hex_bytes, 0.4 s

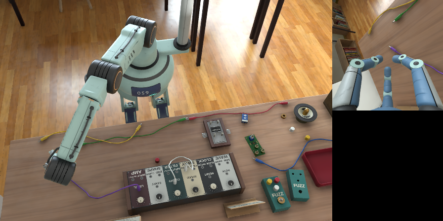R -389 1061 533, -33 81 49, 47 59 -66, 26, tips 0 -21 147, 18 11 147, -18 11 147. Base. Camera 1199, 1 80 60, 100 -1 0

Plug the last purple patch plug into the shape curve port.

8009ABB4E8ED7AE78ED1E800800800800800800800800800800800800
